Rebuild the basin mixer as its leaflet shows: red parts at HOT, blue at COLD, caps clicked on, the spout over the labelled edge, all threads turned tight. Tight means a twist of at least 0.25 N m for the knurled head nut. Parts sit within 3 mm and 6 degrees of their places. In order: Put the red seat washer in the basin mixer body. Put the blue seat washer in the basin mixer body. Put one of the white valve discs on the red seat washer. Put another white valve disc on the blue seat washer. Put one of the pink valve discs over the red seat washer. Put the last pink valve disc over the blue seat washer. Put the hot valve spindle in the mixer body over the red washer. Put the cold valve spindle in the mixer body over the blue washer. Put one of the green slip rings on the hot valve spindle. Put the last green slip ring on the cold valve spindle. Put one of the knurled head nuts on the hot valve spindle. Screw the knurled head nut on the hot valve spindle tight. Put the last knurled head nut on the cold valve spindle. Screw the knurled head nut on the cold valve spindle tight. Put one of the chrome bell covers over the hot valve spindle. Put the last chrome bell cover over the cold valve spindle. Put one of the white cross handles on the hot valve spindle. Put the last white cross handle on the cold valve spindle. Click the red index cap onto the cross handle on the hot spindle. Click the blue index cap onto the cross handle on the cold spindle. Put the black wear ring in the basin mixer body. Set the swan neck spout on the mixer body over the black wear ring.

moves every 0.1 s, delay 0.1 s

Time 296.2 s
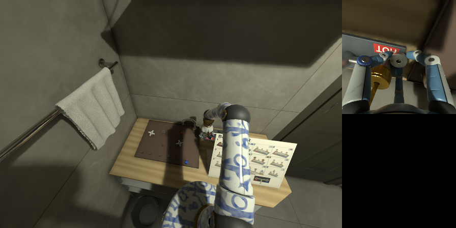C545 R573701388512599507414506550036t500475647i523513647m478513647e562582326

Rt500504498i495497498m505497498
Rt500508497i491495496m509495496
hold
Rt500507497
Rm507494497
hold
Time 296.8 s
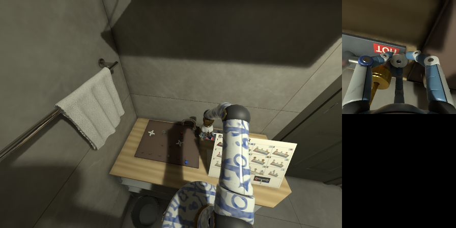C545 R573701388512599507414506550034t500476647i522513646m479513646e562582326

hold
R500491500
R497483498499500500500
R489479494498500502500
R479479491495499505500
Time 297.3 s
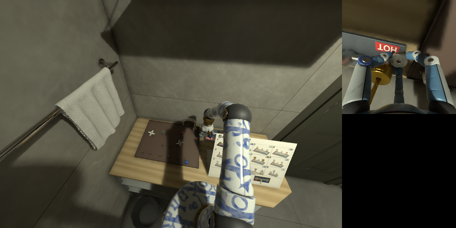C545 R573698388512599507414507550034t500476646i521513646m479513646e562580325

R465481485491498509500
R451483481489498512500
R444487479487498514500
R442490480487497515500
R441493481487496516500
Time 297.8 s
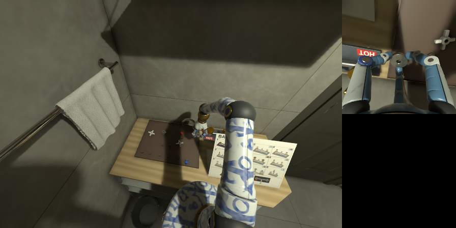C545 R552689380495600492412499548034t500476646i521513646m478513646e561575322

R440495481486496516500
R440498481486497516500i493494497m508495497
R440500482487497517500
R440501483488497517500
R440503484488497517500
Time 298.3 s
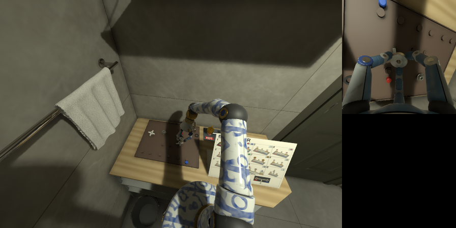C545 R516687369467588467412483544034t500475646i522513646m479513646e558585328

R439505484488497517500
R439507484488497518500
R439509484489497518500
R442512486490497517500
R451514488491498515500
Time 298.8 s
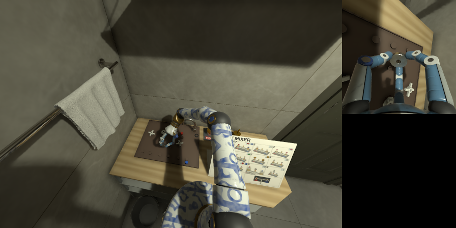C545 R487689361448569450416468543034t500475646i522512646m479513646e552601333

R462515491493499512500
R476513494496500507500
R488510497498500504500
R496506499
R498503500500501501500
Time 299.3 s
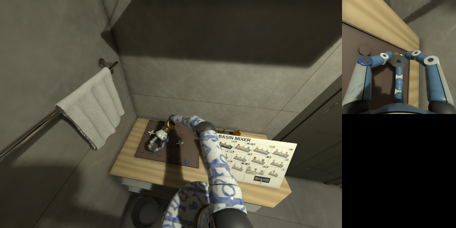C545 R469695357439553441421458545034t500475646i522512646m479513646e543619336

R499501500
hold
hold
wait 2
R499505499
R498509498
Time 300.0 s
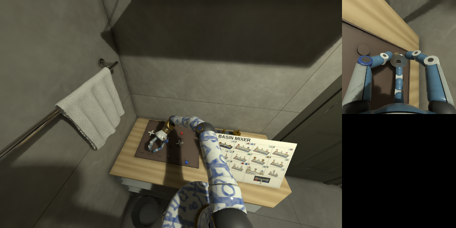C545 R468696357438553442422458545034t500475646i522512646m479513646e544619336

R498510498
R498509498
R499507499m507494497
R500504500501500499500
hold
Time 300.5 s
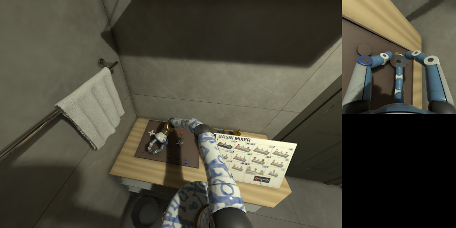C545 R468701356438553442422458545034t500475646i522512646m479513646e542622335

R500501500
hold
hold
hold
Rt500503499i496498499m503497499
Rt500499500i499500500m500499500
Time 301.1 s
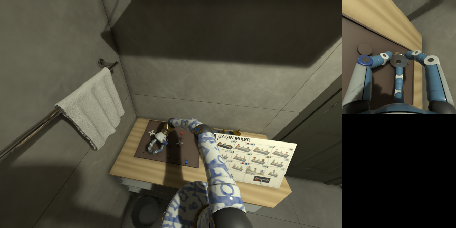C545 R467701356438553442421458545034t500475646i522513646m479513646e542622335

R500500500i501500500m499500500
Rt500498500i501501500m498501500
Rt500498500i502501500m498501500
Rt500497500i502501500m497501500
Rt500496500i503502500m495502500
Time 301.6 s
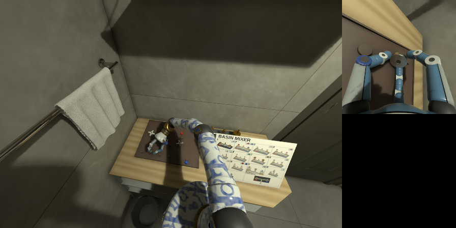C545 R468701356438554442421458545040t500472647i525514647m477514647e542622335

hold
Rt500498500
Ri501501500
Rt500499500
hold
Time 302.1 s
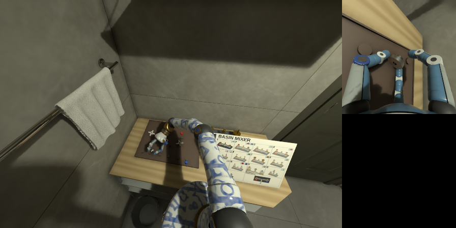C545 R467701356438554442421458545047t500469647i527516647m473516647e542622335

hold
hold
R503499503505500495500
R506499505510500490500
R508498506511500489500
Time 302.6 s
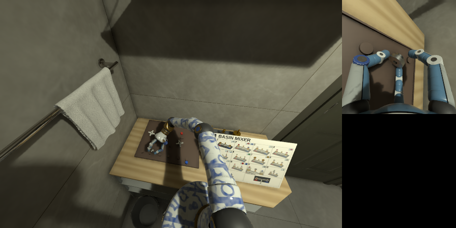C545 R468701357441559445419460543048t500468647i528516647m473516647e542620335

R508499507509500490500
R508499507506500493500
R508499507
R508500507501500499500
R508499508501500499500
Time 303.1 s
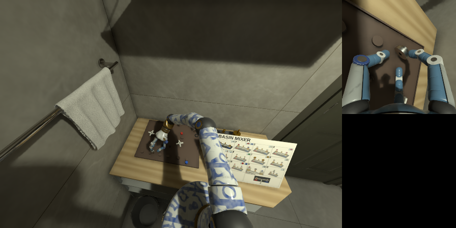C545 R473701362449572453415465539048t500468647i528516647m473516647e542610335

R508497508502500498500
R509494508502500498500
R508488508503500497500
R507483506504500496500
R504487503503500497500
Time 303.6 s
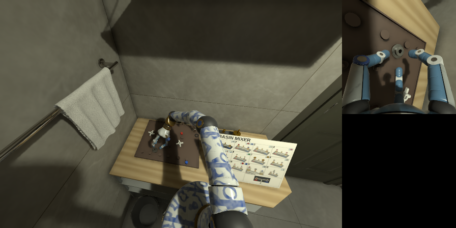C545 R477697366452576456413467538048t500468647i528516647m473516647e542607335

hold
hold
hold
hold
R499498499505498496500
R497497497512497490500
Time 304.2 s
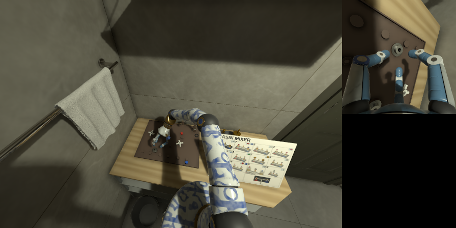C545 R478695366453577457413468537048t500468647i528516647m473516647e543603334

R495496494520495483500
R495495493525493478500
R495494494525492477500
R496495495522492479500
R497497496516494484500
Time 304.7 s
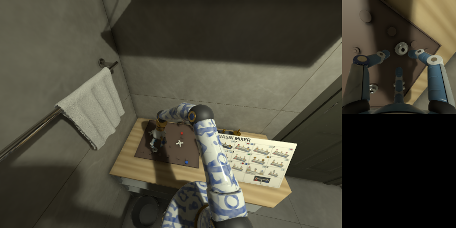C545 R477694365487598488402489518048t500468647i528516647m473516647e523578323

R498498498510497490500
R499498500505499494500
hold
hold
hold
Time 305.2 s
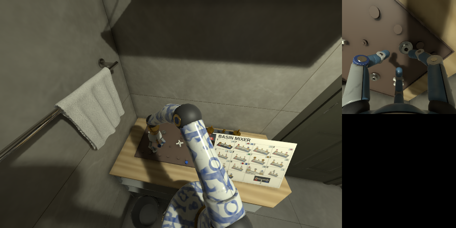C545 R477693364501600500401501513048t500468647i528516647m473516647e516575319

hold
Rt500498501i502501501m498501501
Rt500486504i512507504m487507504
Rt500468504i528516504m472516504
Rt500460500i537521499m463521500
Rt500467496i531518496m469518496
Rt500481496
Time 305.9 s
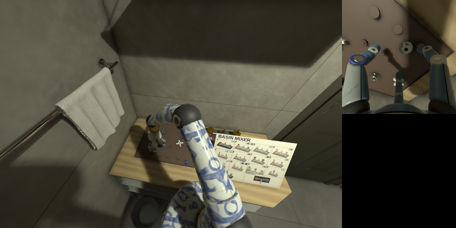C545 R477693364501600500401501513107t500437651i553531651m447531651e516575319

Rt500491497
hold
hold
hold
R500500499500499500500t500510500i495497499m505497499
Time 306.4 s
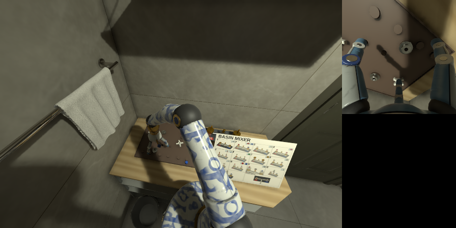C545 R477693364501600500401501513142t500418646i571541647m429541647e516575319

Rt500514501i490494500m510495500
R500500499500498500500t500512500i491495499m510494500
R499500499500497501500t500508500i491495500m510494500
R499501499500497501500t500505500i491495500m509494500
R499501498500496500500t500504500i490494500m509495500
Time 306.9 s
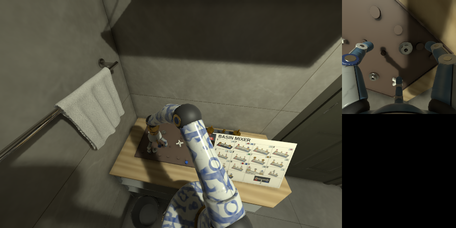C545 R477693364500600500400500510121t500433647i560534647m441534647e516575319

R499501498500496500500t500505500i491495500m510495500
R499501498500496500500t500506500i491495500m510495500
R499501498500496500500t500507500i490494500m510494500
R498501498500496500500t500508500i490494500m510494499
R499502498500495500500t500508500i490494496m510494495
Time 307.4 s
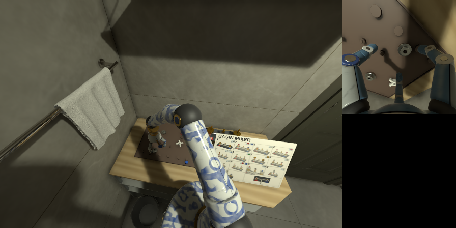C545 R476694363500600500400500503092t500441647i545526647m456526647e516576319

R499502499500495500500t500508499i490494491m510494490
R499502499500496500500t500508499i490494487m510494487
R499502498500496500500t500510496i496498494m504498494
R499502498500496500500t500512492i496498494m503498495
R499502498500496500500t500512489i498499497
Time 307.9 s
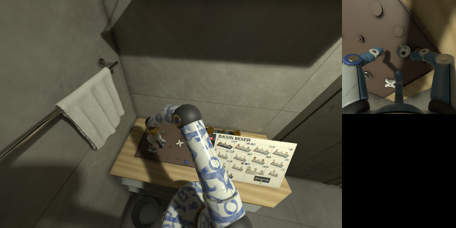C545 R475695362500600500400500495059t500455645i530517636m471517635e516576319

R499502498500496500500t500509493i498499499
R499502498500496500500t500504501i496497498m504497498
R499503498500496501500t500499500i500500499m499500500
R499503498500495501500t500501496i501501500m499500500
R499502498500495500500t500500496i502501500m498501501
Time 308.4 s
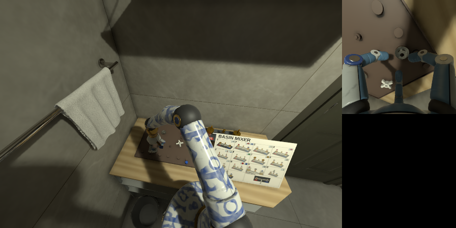C545 R475696361500600500401500487046t500467638i526515632m474515632e516577320

R499502498500496500500t500501498
R499503498500496500500
R500503499500496500500t500501499
R499503499500496500500t500500499
R499503498500496500500
